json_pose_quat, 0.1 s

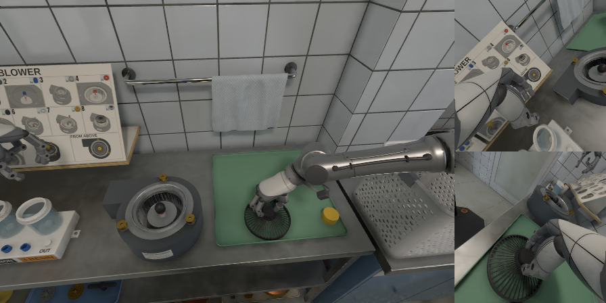R 494 -170 53, -1 1 -100, -4 100 1, 35, tips 14 22 134, 25 71 135, 7 75 136, -11 44 65. L 530 437 278, 0 0 -100, -94 34 0, 40, tips 14 -22 134, 25 -79 135, 7 -79 135, -11 -43 71. Base. Camera 136 -6 663, 72 -7 -69, -9 -100 0
{"right": {"position": [0.494, -0.170, 0.053], "rotation": [0.003, 0.018, -1.000, -0.003], "gripper": 0.035, "thumb": [0.014, 0.022, 0.134], "index": [0.025, 0.071, 0.135], "middle": [0.007, 0.075, 0.136], "ring": [-0.011, 0.044, 0.065]}, "left": {"position": [0.530, 0.437, 0.278], "rotation": [0.000, -0.574, 0.819, -0.001], "gripper": 0.040, "thumb": [0.014, -0.022, 0.134], "index": [0.025, -0.079, 0.135], "middle": [0.007, -0.079, 0.135], "ring": [-0.011, -0.043, 0.071]}, "base": [0.000, 0.000, 0.000]}

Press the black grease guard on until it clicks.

{"right": {"position": [0.494, -0.170, 0.055], "rotation": [0.004, 0.018, -1.000, 0.001], "gripper": 0.020, "thumb": [0.016, 0.050, 0.127], "index": [0.024, 0.060, 0.131], "middle": [0.006, 0.060, 0.130], "ring": [-0.011, 0.045, 0.062]}, "left": {"gripper": 0.041, "ring": [-0.011, -0.044, 0.071]}}
